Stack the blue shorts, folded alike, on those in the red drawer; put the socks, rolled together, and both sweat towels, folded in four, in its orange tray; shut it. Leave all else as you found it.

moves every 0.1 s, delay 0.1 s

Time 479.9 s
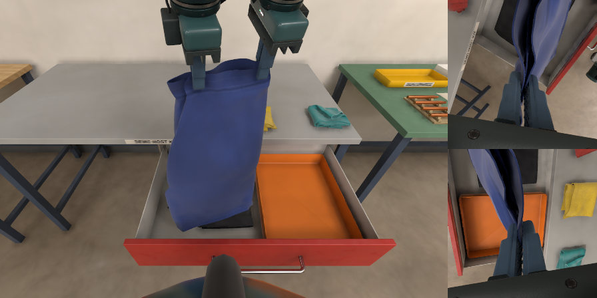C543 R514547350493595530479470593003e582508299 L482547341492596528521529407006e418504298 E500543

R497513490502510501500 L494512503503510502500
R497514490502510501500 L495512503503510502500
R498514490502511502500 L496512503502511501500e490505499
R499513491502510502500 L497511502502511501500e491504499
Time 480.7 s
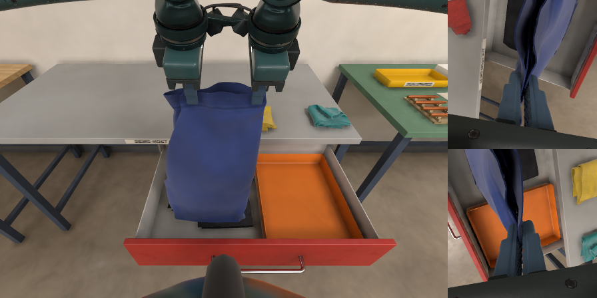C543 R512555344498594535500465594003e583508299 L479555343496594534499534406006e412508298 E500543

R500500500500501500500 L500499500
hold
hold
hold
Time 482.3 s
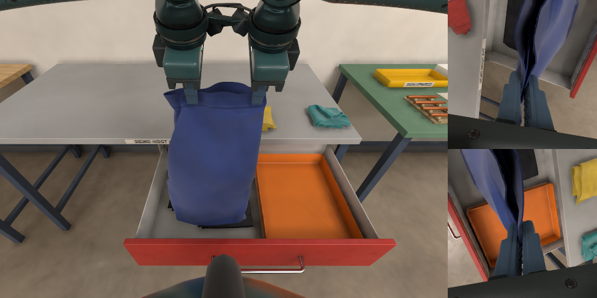C543 R512556344498594535501465594003e583508299 L479554343496594534499534406006e412508298 E500543

hold
hold
hold
hold
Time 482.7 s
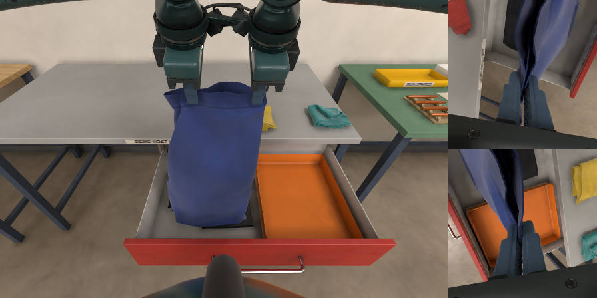C543 R512556344498594535501465594003e583508299 L479554343496594534499534406006e412508298 E500543

hold
hold
hold
hold
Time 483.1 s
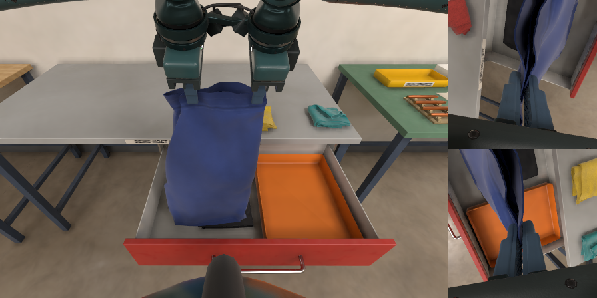C543 R512556344498594535501465594003e583508299 L479554343496594534499534406006e412508298 E500543

hold
hold
hold
hold
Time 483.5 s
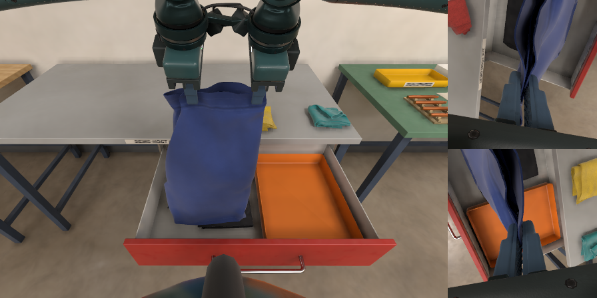C543 R512556344498594535501465594003e583508299 L479554343496594534499534406006e412508298 E500543

hold
hold
hold
hold
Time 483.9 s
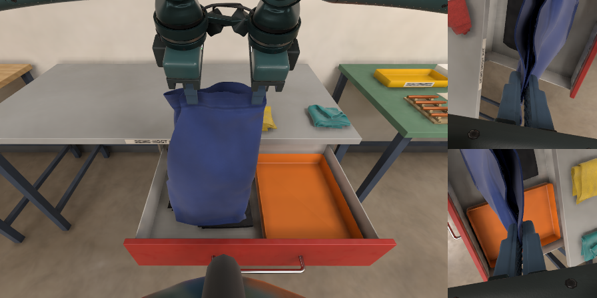C543 R512556344498594535501465594003e583508299 L479554343496594534499534406006e412508298 E500543

hold
R500508500500500501500e502500500 L500507501501501501500
R499516501501500502500 L500515502502501501500
R500519503 L500517504502500501500
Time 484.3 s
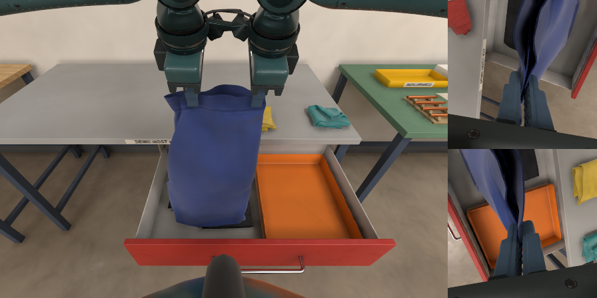C542 R512560345497594535501465594003e584510299 L479558344495594535498535406006e412509299 E500543

R500517504501500502500 L500515505502500501500
R500515504502500502500 L501513505502501501500
R500512504502500502500 L501510506502501501500
R500510507502501501500 L500508508502500501500
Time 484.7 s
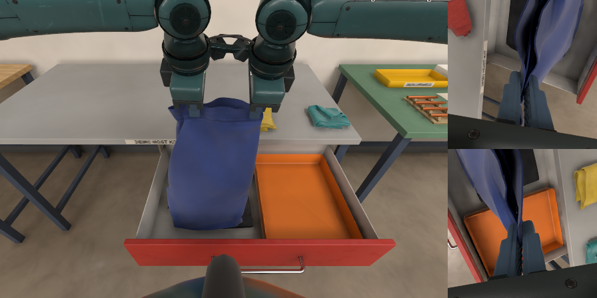C543 R512566346494593537502463593003e585514300 L479564346494592538497537407006e413512300 E500543

R500509510502501501500 L500507511502500501500
R499508512502500502500 L500506513502500501500
R500508514502500502500 L500505514503500501500
R501506516503500501500 L500504515503500501500
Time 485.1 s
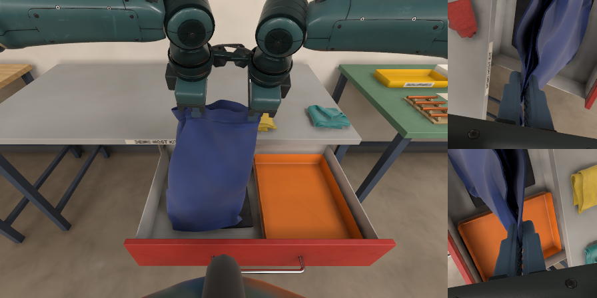C543 R512571353492591540504460592003e585517301 L479568353492591541497541409006e415514302 E500543

R500504516503500501500 L501504515502501501500
R500503516e496501502 L501503515502501501500
R500502516502501500500 L500502516503500501500
R499501516503501500500 L500501517503500500500
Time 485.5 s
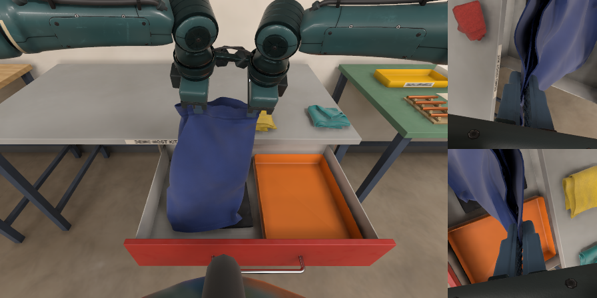C543 R512572359492590543504457590003e583518302 L479569359491590543496543410006e417516303 E500543

R499501517503500500500 L500500518503500500500e505500501
R500501519503500500500 L500500518503500500500e506501502
R500500518503500500500 L501500518503501500500e505502502
R500500518503500500500 L501501518503501500500
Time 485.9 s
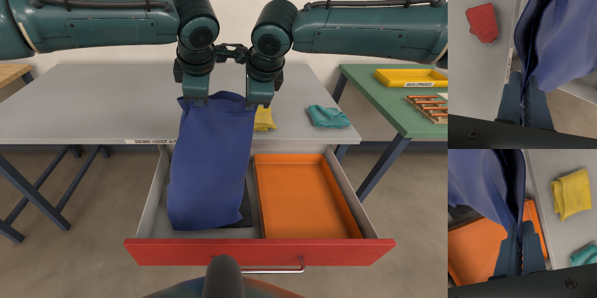C543 R512572367492588546504454589003e581519304 L479569367492588547496547412006e420516304 E500543

R500501518503500500500 L500500518503500500500
R500502517503501500500 L500501517503500499500
R500503516503501500500 L500503516503500499500
R500506515503500500500 L501507515503500499500
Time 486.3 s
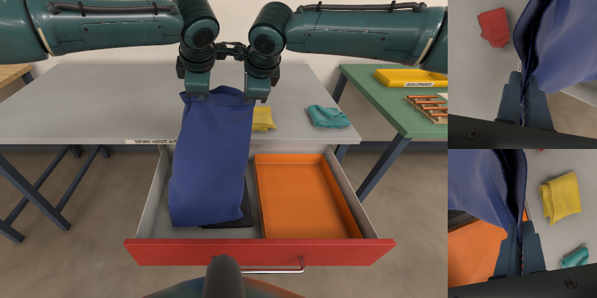C543 R512573375493586550505451587003e578521306 L479570375492586550496550414006e422519306 E500543

R501509515504500499500 L501510515504501499500
R500513515504500498500 L500514515504501499500
R500515514503500498500 L500517514503500498500
R500517513503500499500e492506504 L501519513503500498500
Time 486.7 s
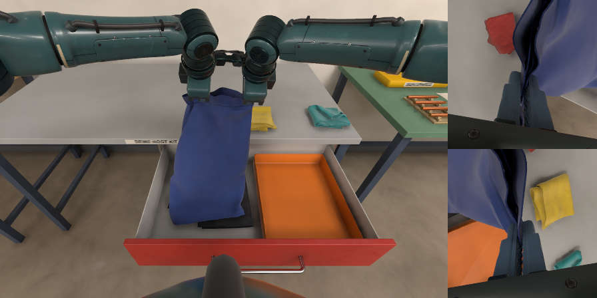C543 R512579381495584554503447584003e575525307 L479576381494584554496554416006e423523307 E500543

R500517513504500499500 L501519513504500498500
R501517513504501498500 L500519512504500498500
R501517513504501498500 L500519512504500498500e502510502
R500517512504500499500 L501519512504500498500e504508502
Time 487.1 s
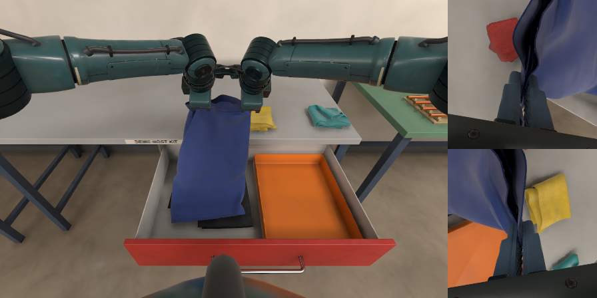C543 R512587387497581558503442582003e571529309 L479585387496581559498559419006e425529308 E500543

R500517511504500499500 L501519512504500499500e504512502
R500518511504500498500 L501520511504501499500e503514502
R500518511504500498500 L500521511503500498500
R500518511504500499500 L500520511503500498500
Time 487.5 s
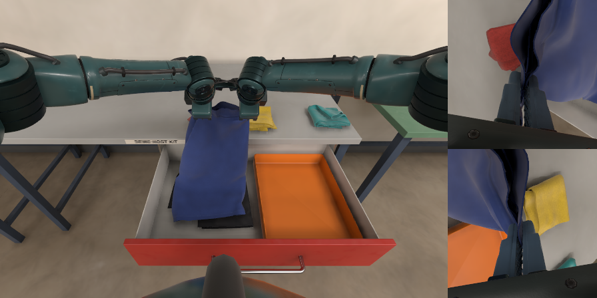C543 R512595392499578562501438578003e568534310 L479594392498578563499563422006e427534310 E500543

R500518511504500499500 L501520511504500498500
R501519511504500499500 L501519511504500499500
R500518511504500500500 L500519510504500500500
R500518510504500500500 L500518510504500500500
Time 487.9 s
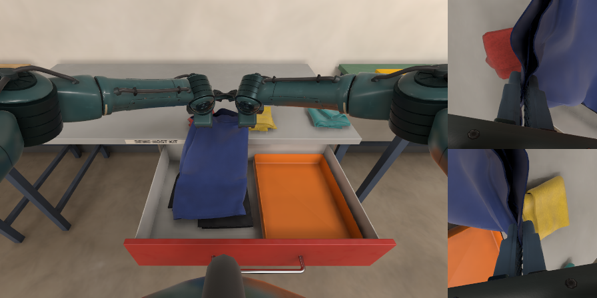C543 R512603397500575566501434575003e564540311 L480603397499574567500567426006e429541310 E500543

R500518510504500500500 L501518510504500500500
R500517510503500500500 L500518510503500500500
R500516509503500500500 L500516509503500499500
R500510506 L500509506
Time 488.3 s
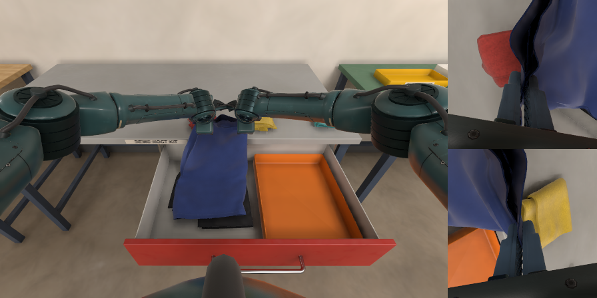C543 R512611402500572570501430572003e560547311 L479611402500571570500570429006e433548310 E500543

L500503501501500500500
L501499500
hold
hold
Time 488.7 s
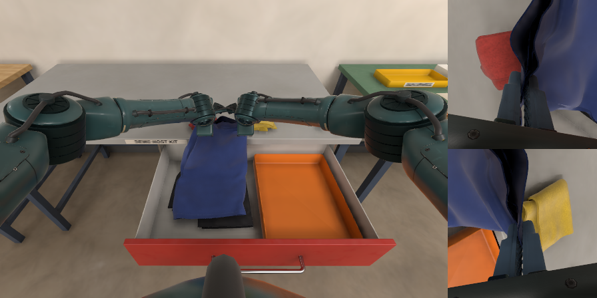C543 R512612402500571570501430571003e559547311 L480612402499571571500571429006e434548310 E500543

hold
hold
hold
hold
R500507498 L500507498499500500500
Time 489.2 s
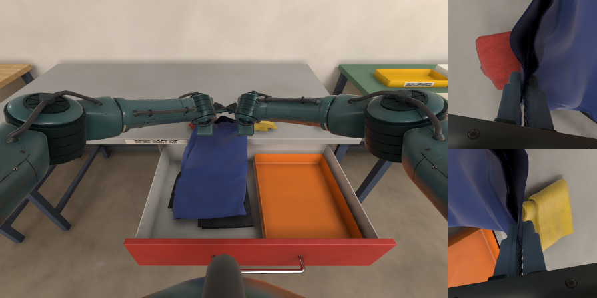C543 R512612402500571570501430571003e559547311 L480612402499571571500571429006e434548310 E500543

R500514495500499500500e498503501 L500514495
R500517493499499499500e500504499 L500517493498500500500
R500515492498499499500e500507500 L500516492498500500500
R500516489497500500500e502505499 L500516490497500499500
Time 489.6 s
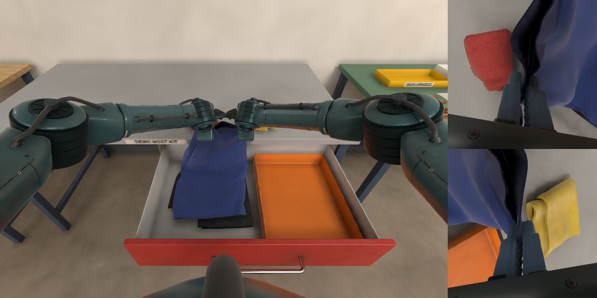C543 R512618400500572569499431572003e559550311 L480618400499572569500569428006e434551310 E500543

R500516487497500500500 L500516487496500499500
R500515485496500500500 L499515484496500500500e496500500
R500514483495500500500 L500514482496500501500
R500514481495500500500 L500513481495500500500
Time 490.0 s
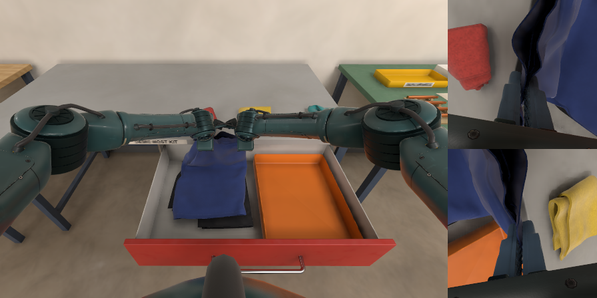C543 R512625394500576565499435576003e561551311 L480625394500576565500565424006e432552310 E500543

R500515479495500500500 L499515480495500500500
R500515479495500500500 L499514480495500500500
R501515480494500500500 L500514480494500500500
R500514479494500500500 L500514479494500500500
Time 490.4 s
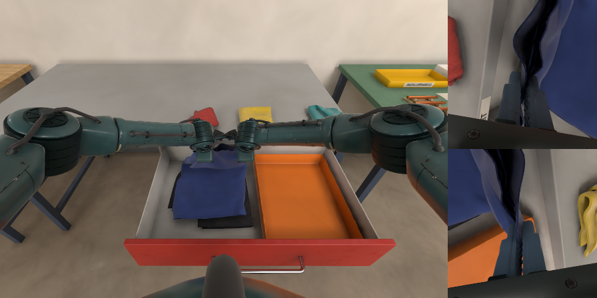C543 R513632385500581559499441581003e564553310 L480631385500581559500559419006e429554309 E500543

R500514479494500500500 L501515478494500500500
R501515479494500500500 L501515478494500500500
R501515479494500500500 L500514479494500500500
R500515479494500500500e501502500 L499515480495500500500
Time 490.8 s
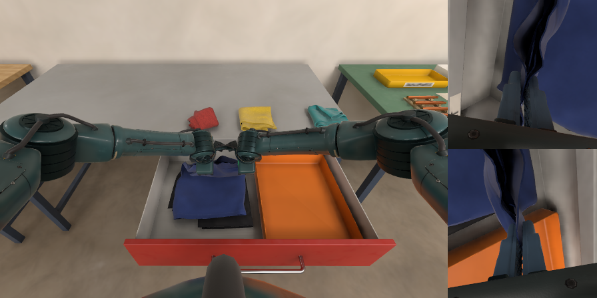C543 R513638376500586552499448586003e567555309 L480638375500586551500551414006e427556308 E500543

R500516480495500500500 L500516481495500500500e499504499
R500517482495500500500 L500517481495500500500e500505499
R500518481494500500500 L501517481495500500500e500506499
R500518481494500500500 L500519481494500500500
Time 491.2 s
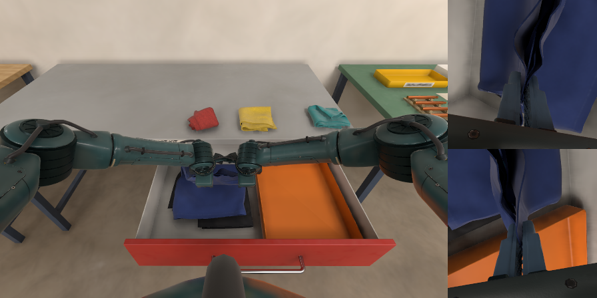C542 R513646367500590544499456590003e567557309 L480645367500590545501545410006e426559308 E500543

R500518482495500500500 L500518482494500500500
R500518484495500500500 L500518484495500500500
R500518484495500500500 L500518485495500500500
R500518485495500500500 L500517485495500500500
